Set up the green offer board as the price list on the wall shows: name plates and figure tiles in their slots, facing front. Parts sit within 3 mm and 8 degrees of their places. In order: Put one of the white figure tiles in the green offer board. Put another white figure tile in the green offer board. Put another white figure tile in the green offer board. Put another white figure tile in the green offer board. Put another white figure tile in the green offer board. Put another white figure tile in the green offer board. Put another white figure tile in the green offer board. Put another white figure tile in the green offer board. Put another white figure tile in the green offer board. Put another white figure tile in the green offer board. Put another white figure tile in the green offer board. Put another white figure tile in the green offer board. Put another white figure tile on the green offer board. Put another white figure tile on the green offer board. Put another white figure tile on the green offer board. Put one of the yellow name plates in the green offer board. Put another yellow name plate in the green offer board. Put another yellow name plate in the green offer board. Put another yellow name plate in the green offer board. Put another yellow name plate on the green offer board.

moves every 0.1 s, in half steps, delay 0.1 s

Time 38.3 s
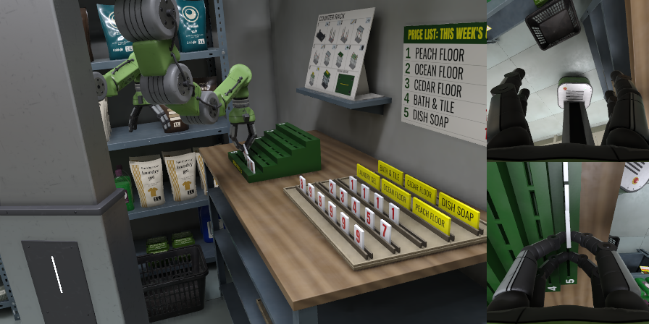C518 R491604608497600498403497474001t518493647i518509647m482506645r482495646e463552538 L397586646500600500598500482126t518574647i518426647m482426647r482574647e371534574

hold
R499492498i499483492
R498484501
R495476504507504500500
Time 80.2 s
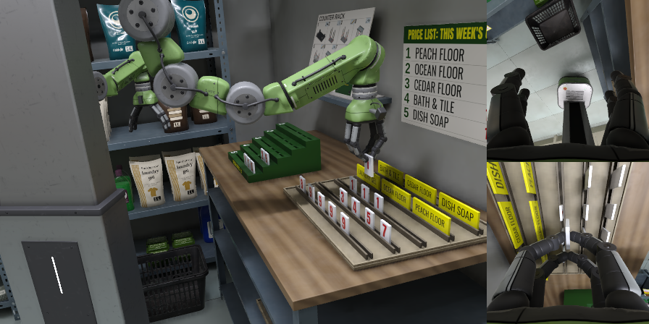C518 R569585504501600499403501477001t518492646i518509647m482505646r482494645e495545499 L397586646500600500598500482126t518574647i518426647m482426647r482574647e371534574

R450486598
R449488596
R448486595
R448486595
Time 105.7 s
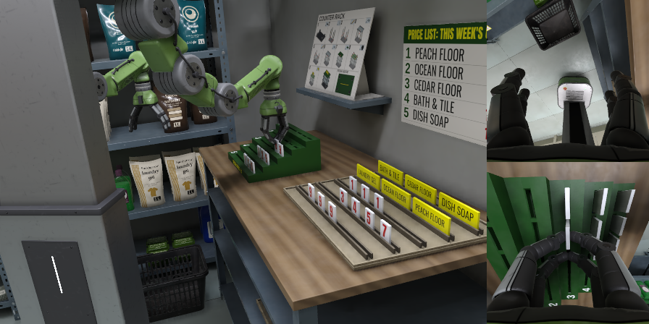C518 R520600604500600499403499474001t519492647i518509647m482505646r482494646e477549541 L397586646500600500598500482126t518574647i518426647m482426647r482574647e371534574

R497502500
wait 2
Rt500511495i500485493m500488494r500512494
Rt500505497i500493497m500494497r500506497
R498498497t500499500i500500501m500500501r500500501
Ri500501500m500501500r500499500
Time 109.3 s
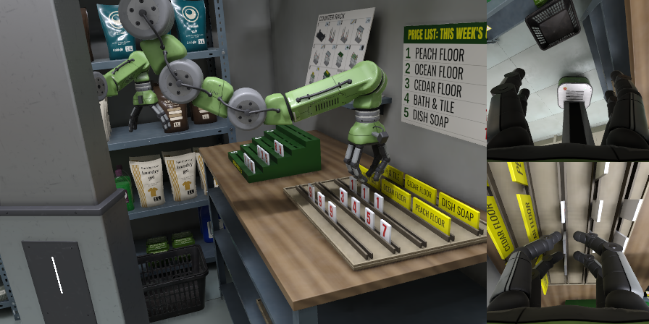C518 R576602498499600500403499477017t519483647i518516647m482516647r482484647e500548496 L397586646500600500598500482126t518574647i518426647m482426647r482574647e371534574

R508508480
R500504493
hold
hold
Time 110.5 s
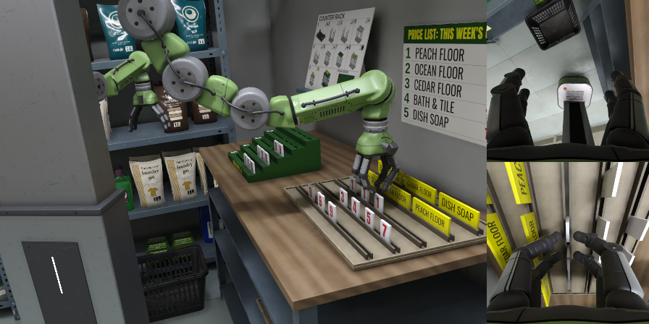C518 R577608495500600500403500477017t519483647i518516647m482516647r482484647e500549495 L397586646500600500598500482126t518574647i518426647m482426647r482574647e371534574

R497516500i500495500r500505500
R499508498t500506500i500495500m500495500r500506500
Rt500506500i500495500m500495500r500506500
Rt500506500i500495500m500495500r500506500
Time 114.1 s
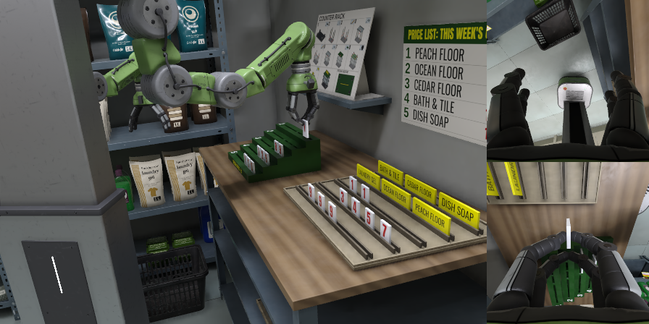C518 R539574571500600499403499475001t519493647i518510647m482506646r482495646e483537527 L397586646500600500598500482126t518574647i518426647m482426647r482574647e371534574

R446480596
R448486595
R449494596
R449510594
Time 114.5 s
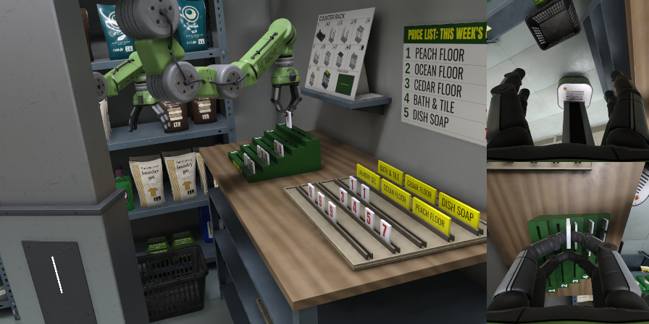C518 R528571593499600499403499475001t519493647i518510647m482506646r482495646e481535539 L397586646500600500598500482126t518574647i518426647m482426647r482574647e371534574

R450526588
R459544572503498500500
R470554551
R481552529
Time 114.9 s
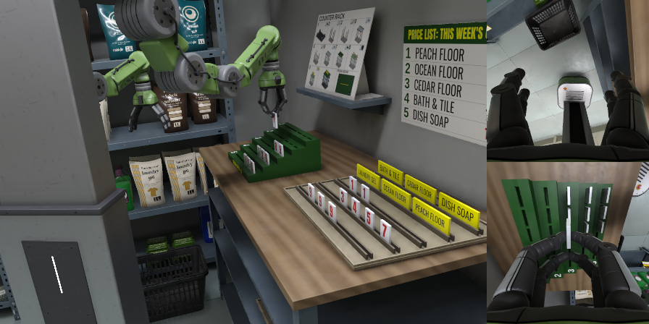C518 R519578611498600499404498474001t519493647i518510647m482506646r482495646e480538549 L397586646500600500598500482126t518574647i518426647m482426647r482574647e371534574

R489546513502500499500
R494540505
R496534501
R497528500
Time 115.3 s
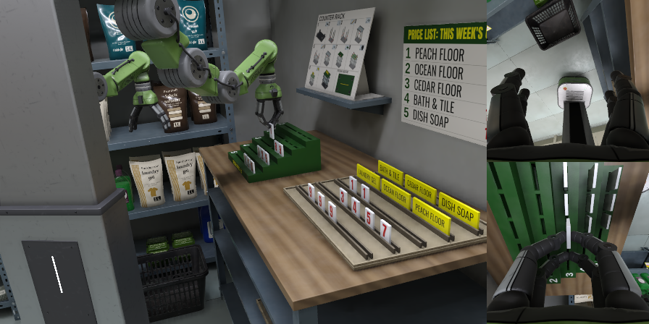C518 R517588614499600499404498474001t519493647i518510647m482506646r482495646e478541550 L397586646500600500598500482126t518574647i518426647m482426647r482574647e371534574

R497524500500498500500
R499514498
R498506497
hold
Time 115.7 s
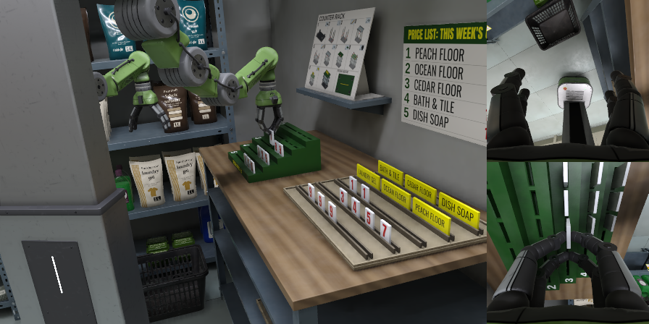C518 R517593615498600499404498473001t519493647i518510647m482506646r482495646e478542550 L397586646500600500598500482126t518574647i518426647m482426647r482574647e371534574

hold
hold
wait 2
R499502498502502499500
R500506500
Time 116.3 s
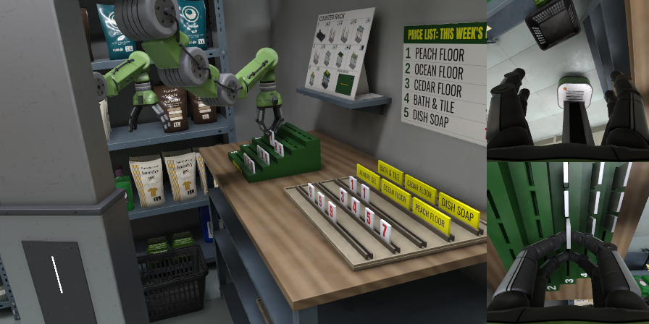C518 R517593615499600499404498473001t519493647i518510647m482506646r482495646e478543549 L397586646500600500598500482126t518574647i518426647m482426647r482574647e371534574

R500508500
R500508500503500500500
R499510498
R498510497
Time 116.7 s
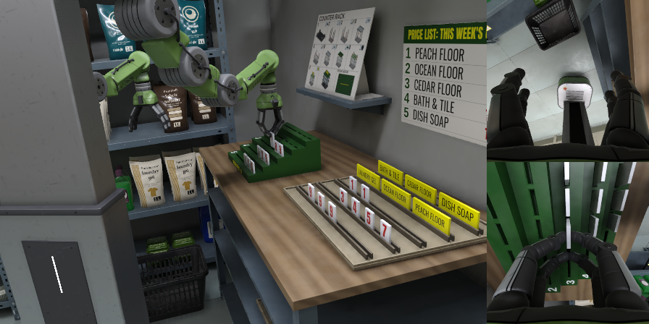C518 R517596615499600500403499474001t519493647i518510647m482506646r482495646e478543549 L397586646500600500598500482126t518574647i518426647m482426647r482574647e371534574

R498508497
R498508497
R498508497
R498510497
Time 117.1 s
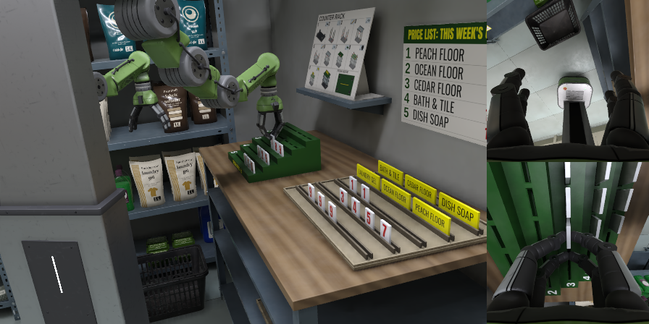C518 R517598615498600500403499474001t519493647i518510647m482506646r482495646e478544549 L397586646500600500598500482126t518574647i518426647m482426647r482574647e371534574

R498508497
R496508498
hold
hold
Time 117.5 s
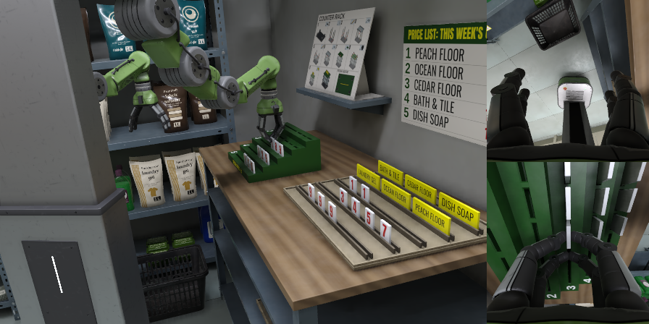C518 R517600615499600500403499474001t519493647i518510647m482506646r482495646e478544548 L397586646500600500598500482126t518574647i518426647m482426647r482574647e371534574

R498500497
hold
Rt500508496i500486494m500490495r500510495
Rt500503499i500495498m500496498r500504498
R498498497t500499500i500501500m500501500r500499500
Rt500499500m500501500r500499500
R497498500t500498500i500502500m500502500r500498500
R497496500t500498500i500502500m500502500r500498500
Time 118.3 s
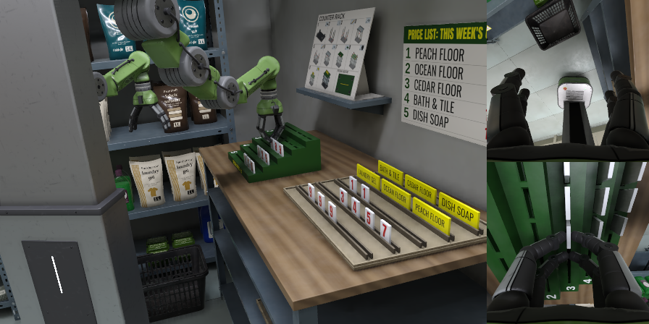C518 R517600615499600500403499474005t519491647i518512647m482508646r482493646e478544548 L397586646500600500598500482126t518574647i518426647m482426647r482574647e371534574

R498492497t500494500i500505500m500505500r500494500
R498474497502502499500t500493499i500506499m500507500r500492500
R498454494t500494500i500503500r500492501
R508450470t500497500i500501500m500504501
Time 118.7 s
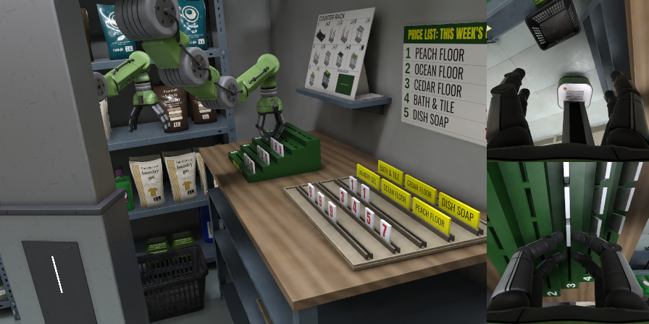C518 R517596615499600501403499475017t519484646i518517646m482514646r482486646e478544548 L397586646500600500598500482126t518574647i518426647m482426647r482574647e371534574

R519458437
R525478412r500499500
R530496402
R534508396
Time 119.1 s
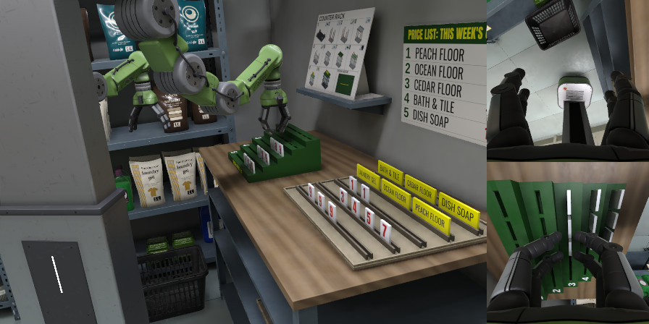C518 R522590599499600502403500475017t519483647i518517647m482516647r482484647e478549538 L397586646500600500598500482126t518574647i518426647m482426647r482574647e371534574

R534510396497502500500
R532510395
R532510398
R532510398
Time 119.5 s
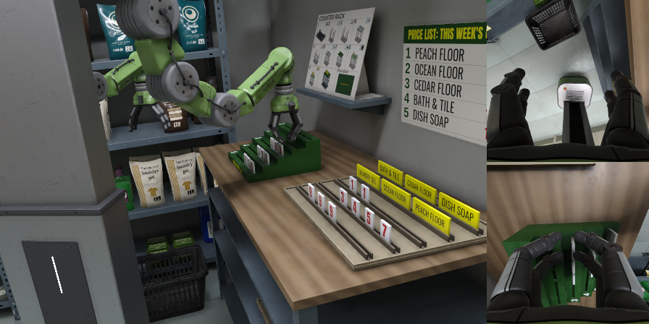C518 R530593577499600501403500476017t519483647i518516647m482516647r482484647e477554525 L397586646500600500598500482126t518574647i518426647m482426647r482574647e371534574

R532508395
R531508396
R532508398
R532510398
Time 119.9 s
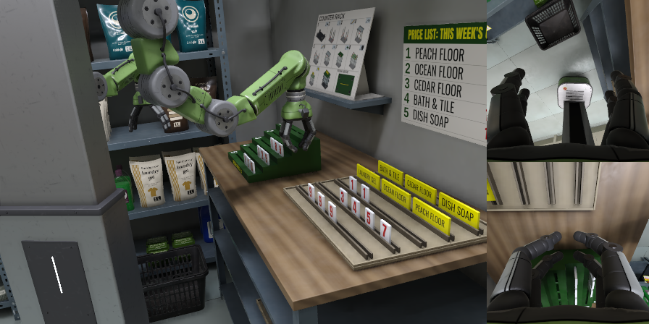C518 R537595555499600501403499476017t519483647i518516647m482516647r482484647e476557515 L397586646500600500598500482126t518574647i518426647m482426647r482574647e371534574

R532508398499502498500
R530508399
R532508398
R532508398
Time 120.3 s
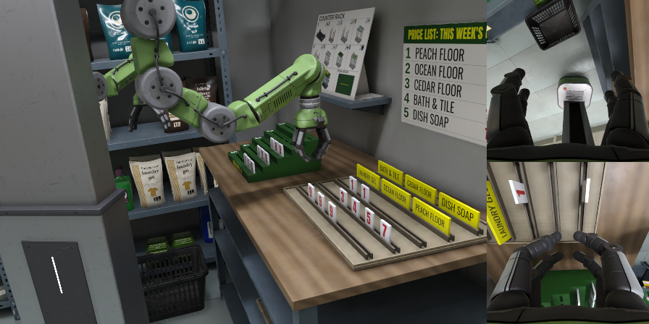C518 R545597533500600501403500476017t519483647i518516647m482516647r482484647e476558506 L397586646500600500598500482126t518574647i518426647m482426647r482574647e371534574

R532508398
R532508398
R533508399499502498500
R531508400
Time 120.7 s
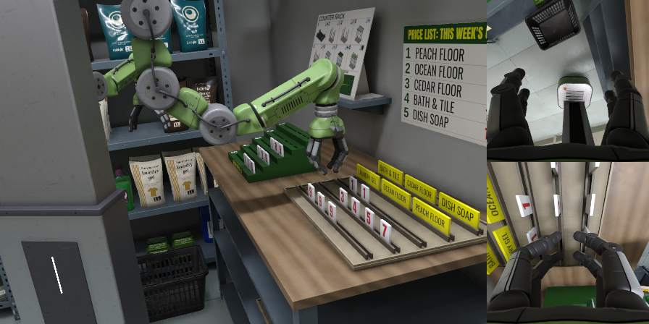C518 R552599511500600501403500477017t519483647i518516647m482516647r482484647e479557500 L397586646500600500598500482126t518574647i518426647m482426647r482574647e371534574

R530508399
R530508399
R532506398
R529506404
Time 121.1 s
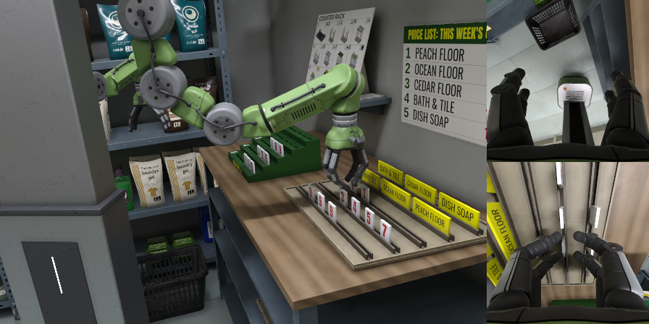C518 R560602490500600501403500477017t519483647i518516647m482516647r482484647e485556493 L397586646500600500598500482126t518574647i518426647m482426647r482574647e371534574

R527506411
R519510431499502498500
R513512453
R505510476
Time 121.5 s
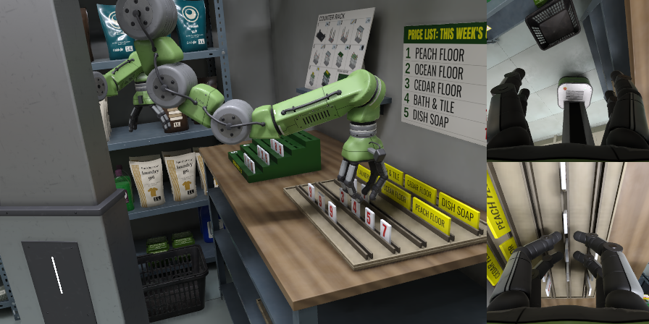C518 R565604475500600501402500478017t519483647i518516647m482516647r482484647e490554487 L397586646500600500598500482126t518574647i518426647m482426647r482574647e371534574

R500504493
hold
hold
hold
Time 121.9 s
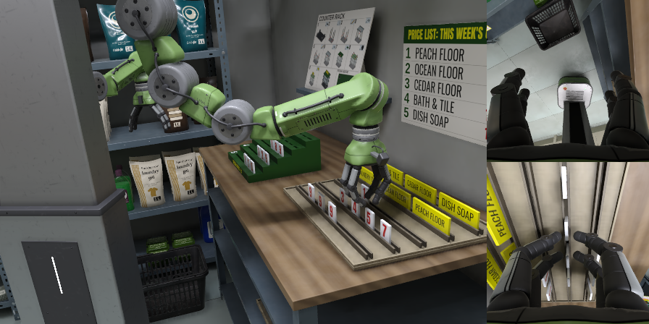C518 R565605474500600501402500478017t519483647i518516647m482516647r482484647e490554487 L397586646500600500598500482126t518574647i518426647m482426647r482574647e371534574

hold
R500504500497498500500
R501512502
R500522503
R498530501t500503500i500497500m500497500r500503500
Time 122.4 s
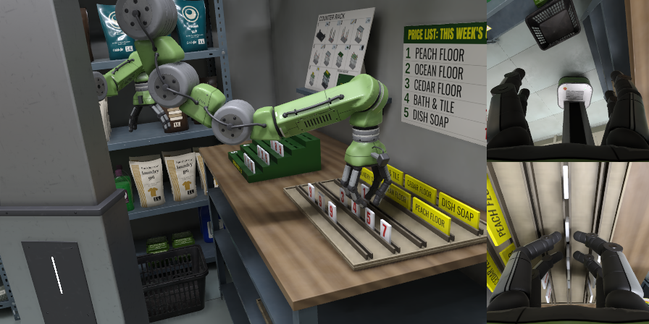C518 R566607474500600500403500477017t519483647i518516647m482516647r482484647e490554487 L397586646500600500598500482126t518574647i518426647m482426647r482574647e371534574

R499526498t500505500i500495500m500495500r500505500
R498516497t500505500i500494500m500495500r500505500
R498508497t500505500i500494500m500494500r500505500
Rt500505500i500494500m500494500r500505500
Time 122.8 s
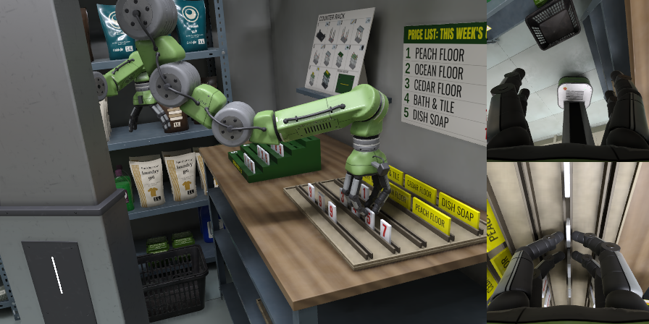C518 R566612474500600500403500477008t519488647i518512647m482512647r482488647e490556487 L397586646500600500598500482126t518574647i518426647m482426647r482574647e371534574

Rt500505500i500494500m500494500r500505500
R497498500t500501500i500499500m500495500r500506500
Rt500504498i500494497m500496498r500504498
Rt500507496i500488494m500491495r500509495
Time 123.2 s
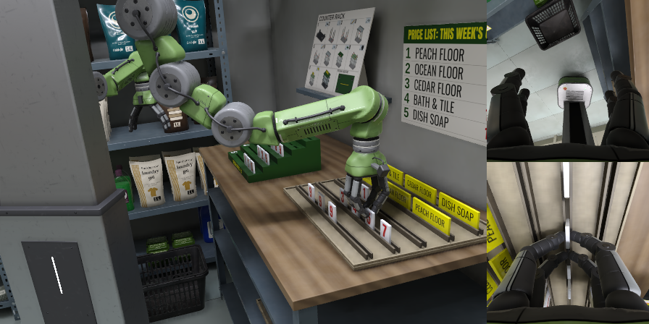C518 R566612474500600500403500477003t519490648i518510648m482507647r482493647e490556488 L397586646500600500598500482126t518574647i518426647m482426647r482574647e371534574

Rt500511494i500483491m500486492r500513492
R498496497t500511495i500484492r500513493
R498488497
R497478500
R497466500
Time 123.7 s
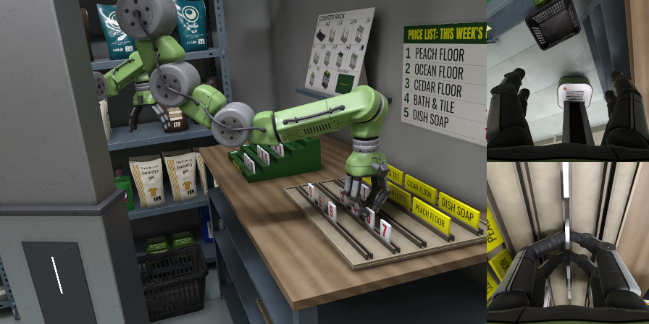C518 R566611474500600500403500477001t519491646i518508646m482505646r482494645e490555487 L397586646500600500598500482126t518574647i518426647m482426647r482574647e371534574

R497460500
R499470498
hold
hold
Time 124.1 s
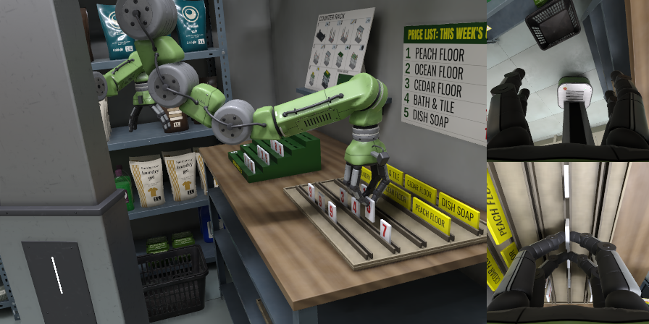C518 R566605474500600500403500477001t519491646i518508646m482505646r482494645e490554487 L397586646500600500598500482126t518574647i518426647m482426647r482574647e371534574

hold
hold
hold
R494498499
hold
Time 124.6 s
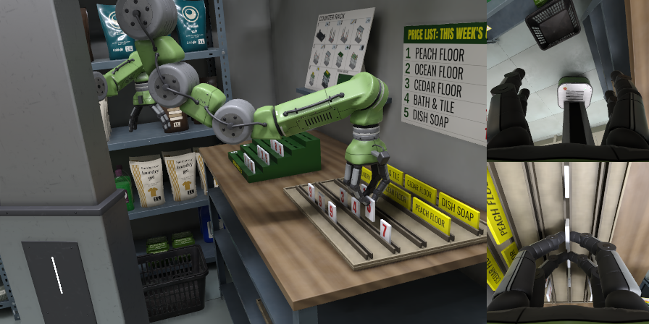C518 R565605474500600500403500477001t519491646i518508646m482505646r482494645e490554487 L397586646500600500598500482126t518574647i518426647m482426647r482574647e371534574

hold
hold
R497476507
R492454520
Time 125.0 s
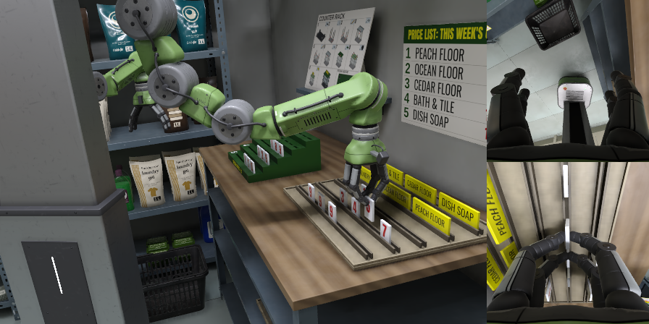C518 R565603475500600500403500477001t519491646i518508646m482505646r482494645e490554488 L397586646500600500598500482126t518574647i518426647m482426647r482574647e371534574

R485448551500498500500
R477460581
R473472599
R472484607
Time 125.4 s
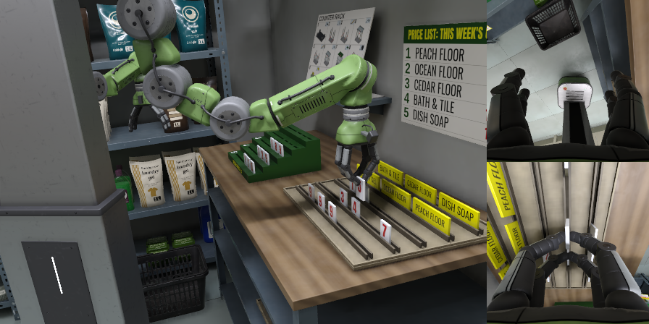C518 R561594491501600499403500476001t519491646i518508646m482505646r482494645e487553494 L397586646500600500598500482126t518574647i518426647m482426647r482574647e371534574

R473490609
R473492609
R472490607501498502500
R470490608
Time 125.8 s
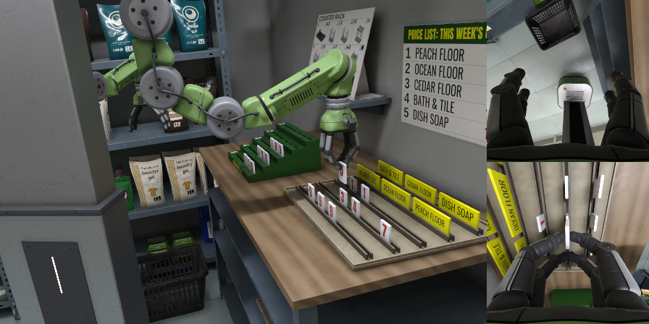C518 R556593514500600499403500476001t519491646i518508646m482505646r482494645e483553502 L397586646500600500598500482126t518574647i518426647m482426647r482574647e371534574

R470490608e491488539 Le501500502
R472490607e495488541
R472488607e501492542
R472490607502498499500e502496543
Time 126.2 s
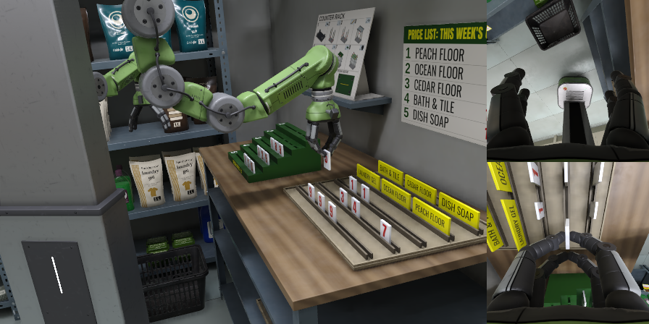C518 R550591538500600499403499476001t519491646i518508646m482505646r482494645e482551510 L397586646500600500598500482126t518574647i518426647m482426647r482574647e371534574

R472488607e504490546
R472490607
R472488607
R470488608
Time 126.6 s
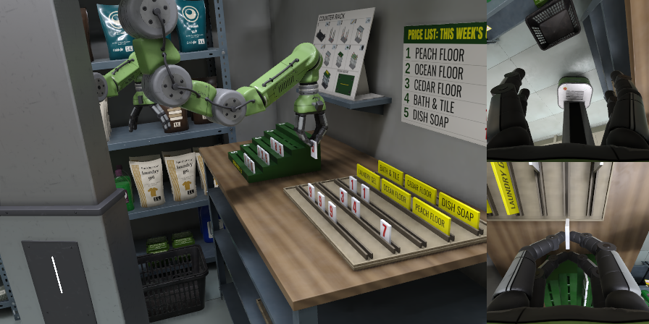C518 R544589562500600498403500475001t519491646i518508646m482505646r482494645e483549521 L397586646500600500598500482126t518574647i518426647m482426647r482574647e371535574

R470488606
R472488607500498500500
R472488602
R474490593
